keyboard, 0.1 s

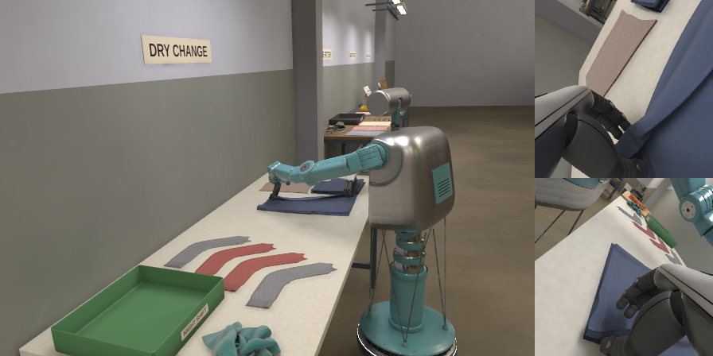R 425 709 2181, -7 98 -17, -53 -18 -83, 39, tips 15 19 124, 21 75 125, 4 73 125. L 4 710 2204, -27 96 10, -23 4 -97, 40, tips 15 -19 124, 21 -74 126, 4 -74 125. Base. Camera 1539, -1 26 96, 100 5 0

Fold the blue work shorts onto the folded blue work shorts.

R> d1 r1 w2 k2 j1 L> d1 r1 w2
